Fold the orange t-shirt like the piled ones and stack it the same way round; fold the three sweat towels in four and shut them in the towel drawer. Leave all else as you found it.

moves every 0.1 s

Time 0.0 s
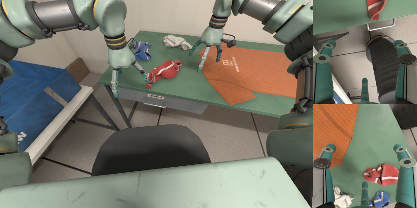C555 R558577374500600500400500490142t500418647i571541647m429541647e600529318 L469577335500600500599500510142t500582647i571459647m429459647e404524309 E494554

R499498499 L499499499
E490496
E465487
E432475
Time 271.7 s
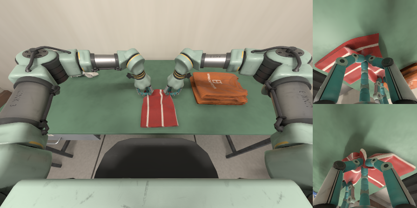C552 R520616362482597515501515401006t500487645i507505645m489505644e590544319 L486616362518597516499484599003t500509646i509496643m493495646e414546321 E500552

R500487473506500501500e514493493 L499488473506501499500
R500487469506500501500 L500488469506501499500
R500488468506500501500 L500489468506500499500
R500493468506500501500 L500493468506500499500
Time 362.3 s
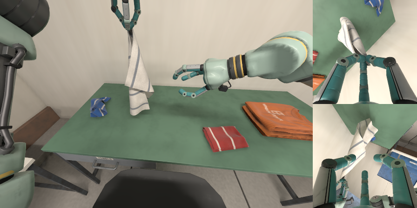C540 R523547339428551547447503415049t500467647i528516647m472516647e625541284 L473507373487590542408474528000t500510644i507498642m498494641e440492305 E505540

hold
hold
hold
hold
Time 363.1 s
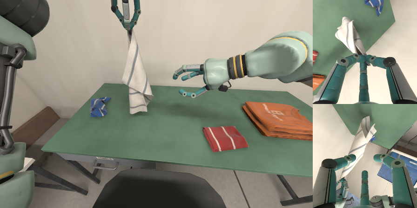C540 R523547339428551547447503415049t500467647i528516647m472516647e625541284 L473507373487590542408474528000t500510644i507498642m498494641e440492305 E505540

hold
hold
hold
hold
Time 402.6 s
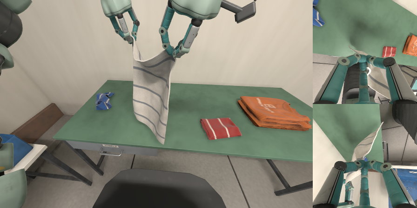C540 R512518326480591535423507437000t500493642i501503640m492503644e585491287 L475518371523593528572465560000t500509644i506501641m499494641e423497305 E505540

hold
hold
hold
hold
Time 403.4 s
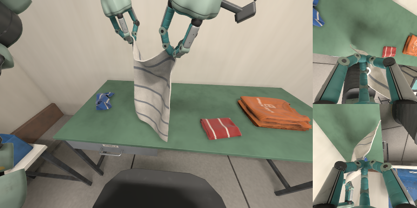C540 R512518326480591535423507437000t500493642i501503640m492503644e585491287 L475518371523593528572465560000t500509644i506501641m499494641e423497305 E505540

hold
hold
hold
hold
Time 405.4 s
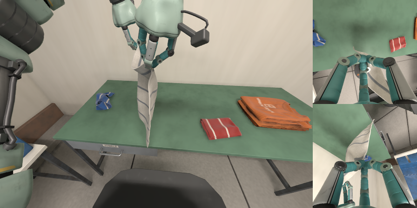C540 R494526324477593530406488467000t500493642i501503640m492503644e573494295 L479526377523594527591470527000t500509644i506501641m499494641e428501310 E505540

R473511495495514506500 L508511509503514504500
R474511495495514506500 L508510509503514504500
R476510495495514506500 L507510508504514504500
R478509495495513506500 L506509507504515504500
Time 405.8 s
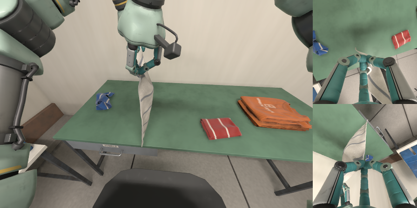C540 R486530323476593529403480483000t500493642i501503640m492503644e566496298 L482530381523594526596473511000t500509644i506501641m499494641e431503312 E505540

R480507496495513507500 L506508506503515504500
R483506496495513507500 L505506505503515504500
R488505497495513506500 L504505503503513504500
R493503498497510504500 L503503501503509503500
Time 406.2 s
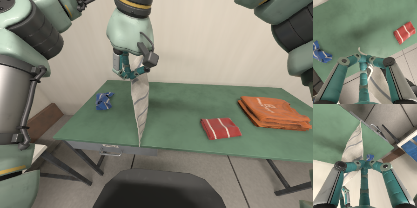C540 R479533322474593527404473499000t500493642i501503640m491503644e562498301 L483533383523594525597477494000t500509644i506501641m499494641e434505314 E505540

hold
R499499498 L501499499
L501498498500501500500
hold
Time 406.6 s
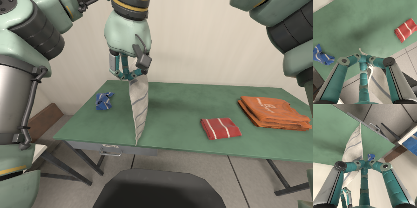C540 R478533322473593527404471504000t500493642i501503640m491503644e561499301 L483533384523594526597479489000t500509644i506501641m499494641e434505314 E505540

L501499498
hold
hold
hold
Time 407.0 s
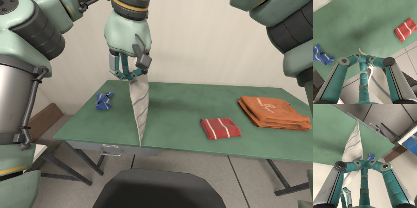C540 R478533322473593527404471504000t500493642i501503640m491503644e561499301 L483533384523594525597479489000t500509644i506501641m499494641e434505314 E505540

hold
hold
hold
hold
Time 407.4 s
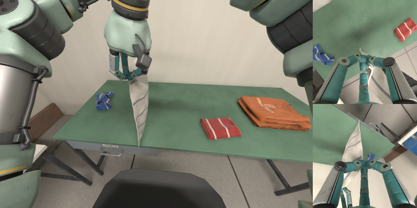C540 R478533322473593527404471504000t500493642i501503640m491503644e561499301 L483533384523594525597479489000t500509644i506501641m499494641e434505314 E505540

hold
hold
hold
hold
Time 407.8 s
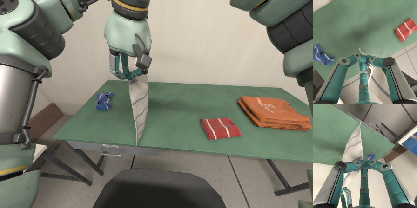C540 R478533322473593527404471504000t500493642i501503640m491503644e561499301 L483533384523594525597479489000t500509644i506501641m499494641e434505314 E505540

hold
hold
hold
hold
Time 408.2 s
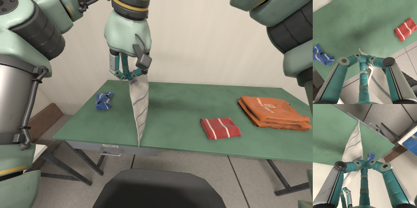C540 R478533322473593527404471504000t500493642i501503640m491503644e561499301 L483533384523594525597479489000t500509644i506501641m499494641e434505314 E505540

hold
hold
hold
R505503498499500499500 L505503498
R509508498498500498500 L510508497
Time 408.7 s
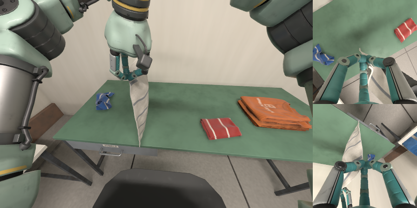C540 R479534322474593526404472504000t500493642i501503640m491503644e561499301 L484534384523594525597479489000t500509644i506501641m499494641e434505314 E505540

R514514498498500497500 L515514497
R517517498498500496500 L517517497
R520519497498500496500 L519520497499500499500
R521521497498501496500 L521521496
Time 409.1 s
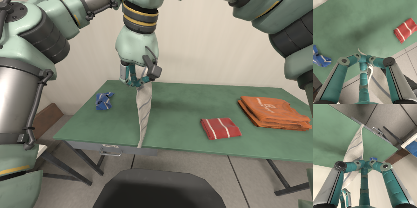C540 R484540321478594524403476505000t500493642i501503640m491503644e564501302 L489540383524594525597479489000t500509644i506501641m499494641e435508316 E505540

R522523496498501496500 L523523496
R523524497498500496500 L524523496
R525524497498500496500 L524525496
R526525497498500496500 L525525496
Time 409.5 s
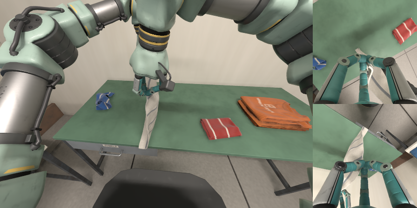C540 R492548321482596522402480506000t500493642i501503640m491503644e570505304 L497548383524594525597478489000t500509644i506501641m499494641e436512318 E505540

R526525496497500496500 L526525496500501499500
R526525496497500496500 L527525496
R527524496497500495500 L528525496
R528525497497501495500 L528525496500500498500
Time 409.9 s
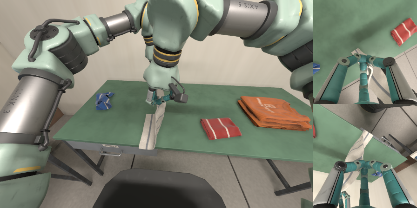C540 R500557320487597519401485506000t500493642i501503640m491503644e576509305 L506556382525594524597477489000t500509644i506501641m499494641e440516321 E505540

R530525496497501495500 L530526496
R532526496497501495500 L532526495500500498500
R533527496496500495500 L533527495
R534526496496500495500 L534526495501500498500
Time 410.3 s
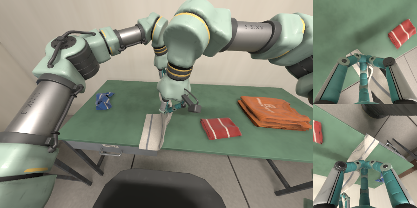C540 R511565319492598516401491507000t500493642i501503640m491503644e584513305 L516565381527593524596476489000t500509644i506501641m499494641e445522323 E505540

R533525496496500495500 L533525495501500498500
R532524496497500495500 L532524496
R531522496497500496500 L531522496501500498500
R531520496498500497500 L531520496501501497500
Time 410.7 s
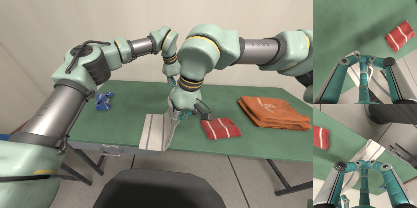C540 R522574318497599512400496508000t500493642i501503640m491503644e592518304 L527574380528593525596474489000t500509644i506501641m499494641e452527325 E505540

R532518496498500497500 L532519495
R532517496 L532517495501500497500
R532516496499500498500 L532517495501500497500
R531516496499501498500 L530516496502500497500
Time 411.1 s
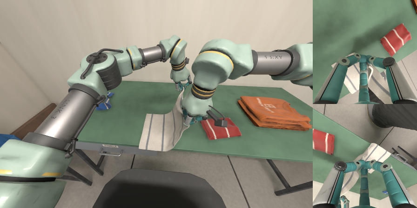C540 R532580317499599511400498508000t500493642i501503640m491503644e601522300 L538580379531592525595471488000t500509644i506501641m499494641e459532325 E505540

R528516497499501498500 L528516496
R524516497499500498500 L524516496501500498500
R518517497499500497500 L517516497501500497500
R512518498499500497500 L511518497501500497500
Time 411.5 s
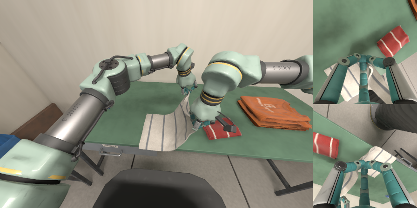C540 R540586317501600509400500508000t500493642i501503640m491503644e607526297 L545586379534590526594469488000t500509644i506501641m499494641e465536325 E505540

R504519499 L505519498
R499520499 L500521499
R495522499500500499500 L495523499500500499500
R493524499 L492523499
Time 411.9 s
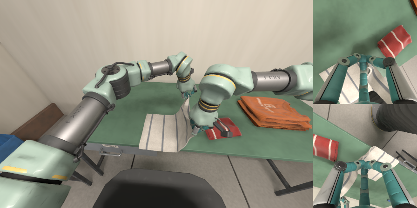C540 R541593317503600509400502508000t500493642i501503640m491503644e608530298 L546593379535590527594467487000t500509644i506501641m499494641e465541326 E505540

R491525500500500499500 L490524499499501499500
R488525500499500499500 L487524500
R484526500 L484527500498501500500
R479528500 L478528501498500500500
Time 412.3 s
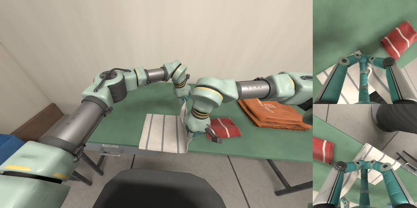C540 R537602317504600508400503508000t500493642i501503640m491503644e604535303 L542602379535590525593467487000t500509644i506501641m499494641e461546328 E505540

R472530501 L472530501497500500500
R466531502499500500500 L466531501497500500500
R462530502 L463530502497501501500
R462529502 L462529502497501501500
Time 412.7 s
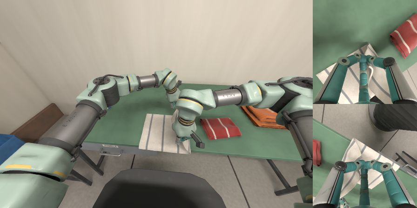C540 R527612318504600507400503508000t500493642i501503640m491503644e595543310 L532612380535591522594467488000t500509644i506501641m499494641e452552329 E505540

R467525501 L466525501496501501500
R473520501500500500500 L472520501e482518500
R482512500 L483511500
L491505499499500500500
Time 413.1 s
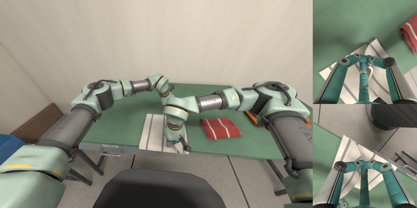C540 R519619318504600506400504508000t500493642i501503640m491503644e585549314 L524619380535592519594467488000t500509644i506501641m499494641e445557329 E505540

hold
hold
hold
hold
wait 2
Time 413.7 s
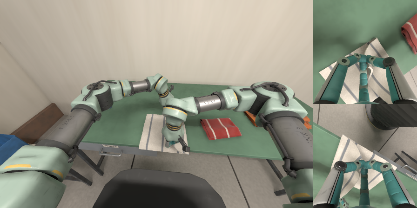C540 R518619319504600506400503508000t500493642i501503640m491503644e584549315 L523619380535592518594467489000t500509644i506501641m499494641e445558329 E505540

L500498499
hold
hold
L499498499
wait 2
R493502500 L493502500499500500500
R486507502 L487506502
R478511503 L479511504498500500500
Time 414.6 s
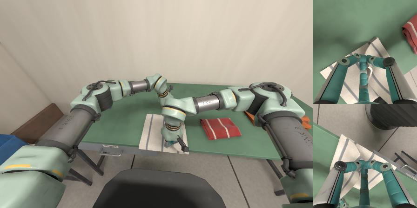C540 R516620319504600507400503508000t500493642i501503640m491503644e583550316 L521620381535592518594467489000t500509644i506501641m499494641e443559329 E505540

R473514504 L474514505498501500500
R469516504 L471515505498501500500
R468516505500500500500 L470516505498501500500
R468515505e467510507 L471515505498500500500
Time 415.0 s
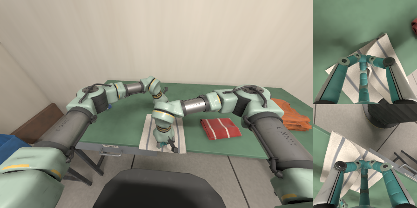C540 R507626321504600506400504508000t500493642i501503640m491503644e574554318 L513625383535592515594466489000t500509644i506501641m499494641e438562329 E505540

R470513504e471511505 L472514505498500500500
R473512504e473510504 L474511504
R475510503e474509503 L476510503
R476510503 L478509502
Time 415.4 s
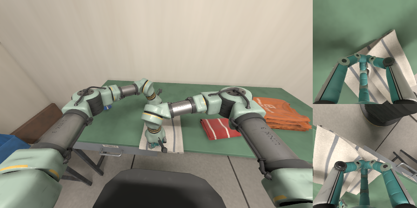C540 R498630322504600506400504508000t500493642i501503640m491503644e564557320 L504630385535593513593466489000t500509644i506501641m499494641e433564328 E505540

R477508503 L478508503
R478507503 L479507503
R479507503 L479507502
R480506502 L481506501
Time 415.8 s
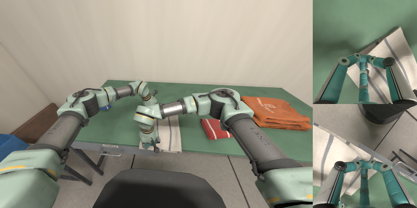C540 R491633324504600506400504508000t500493642i501503640m491503644e556559320 L497632386535593513593466489000t500509644i506501641m499494641e429566327 E505540

R482505502 L483505501
R485504502 L486504501
R489503501 L489502501
L494501500
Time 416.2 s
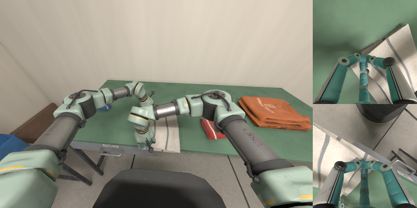C540 R485635325504600506400504508000t500493642i501503640m491503644e551561320 L492634387535593513593466489000t500509644i506501641m499494641e426567326 E505540

R497500499
hold
L500498498
hold
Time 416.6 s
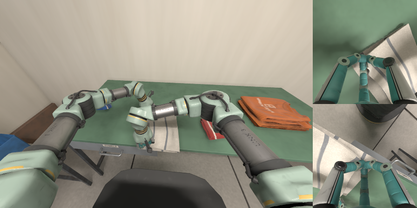C540 R484635325504600506400504508000t500493642i501503640m491503644e550561320 L491635387535593513593466489000t500509644i506501641m499494641e425567326 E505540

hold
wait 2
R498500499 L499500499
R496501499 L497501500
R492503499 L495502501
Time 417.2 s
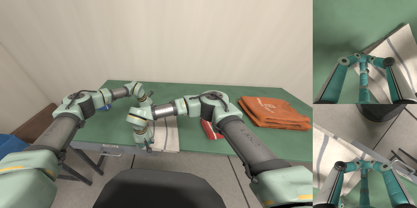C540 R483635325504600506400504508000t500493642i501503640m491503644e549561320 L491635387535593513593466489000t500509644i506501641m499494641e425567326 E505540

R491504499 L494503502
R491504498 L494503501
R492503498 L495503501
hold
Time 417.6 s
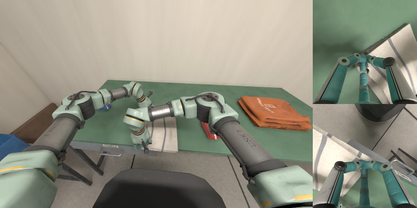C540 R481637325504600506400504508000t500493642i501503640m491503644e546562320 L489636388535593513593466489000t500509644i506501641m499494641e424568326 E505540

R498500499
hold
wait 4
L502498498
hold
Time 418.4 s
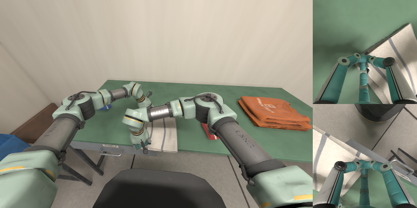C540 R480637325504600506400504508000t500493642i501503640m491503644e546563319 L488637388535593513593466489000t500509644i506501641m499494641e424568326 E505540

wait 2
Rt500522485i477485477 Lt500475482i471512475m524518476
Rt500513491i486490487m523489481 L500499498t500484489i480507485m515513486
R500499499t500494501i506501501m502501497 Lt500503499i501496500m495501500
Rt500481504i521510506m486510502 Lt500517503i516487505m480492506
Rt500479505i524512507m484512503 Lt500519503i520485506m476490506
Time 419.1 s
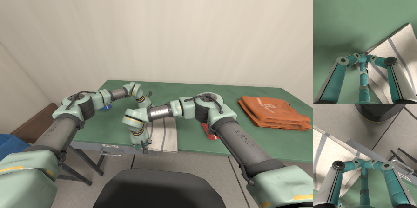C540 R480637325504600506400504508007t500485643i507505642m489505643e546563319 L488637388535593513593466489007t500515644i510498642m493493642e424568326 E505540

Ri517509505 Lt500515503i516487505m480492505
Rt500495501m493504502 Lt500505501i507494502m491497502
Rm498501500 Li501498500m498500500
hold
L500498499
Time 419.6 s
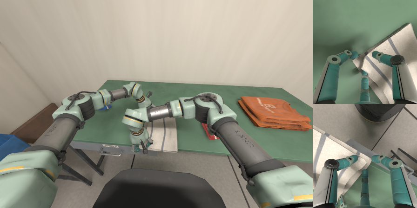C540 R480637325504600506400504508040t500472647i524514646m475514646e545563319 L488637388535593513593466489040t500528647i524486647m476486646e424568326 E505540

R500498499
L499498499
R499498499
R499499499 L498498498
R499499499
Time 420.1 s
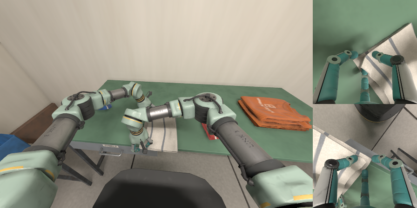C540 R479637325504600506400504508040t500472647i524514646m475514646e545563319 L488637388535593513593466489040t500528647i524486647m476486646e424568325 E505540

R499499499 L498498498
R498499499 L498498499
R496498499 L496498499
R493498500 L493498499
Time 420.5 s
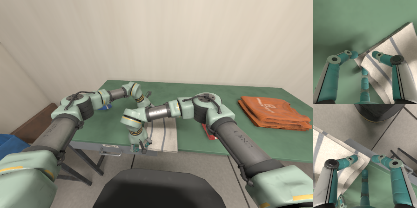C540 R478637325504600506400504508040t500472647i524514646m475514646e544563319 L487637388535593513593466489040t500528647i524486647m476486646e423568325 E505540

R488498500 L490498499
R484498500 L486498500
R481498500 L483498500
R480498501 L481497500
